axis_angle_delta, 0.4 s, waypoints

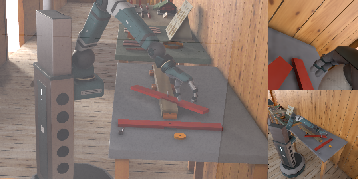R 263 -604 911, 8 -25 -97, 29 -92 26, 60, tips 15 11 124, 21 86 126, 4 86 125. Base. Camera -757 -1937 1509, 47 82 -32, 87 -49 5

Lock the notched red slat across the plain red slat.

position: -7.5 -3.1 -0.1; rotation: 0.40 -0.46 -0.79 24.9; gripper: 6.3; thumb: -0.1 -0.3 0.0; index: 0.0 0.1 0.0; middle: 0.0 0.0 0.0
base: 0.0 0.0 0.0
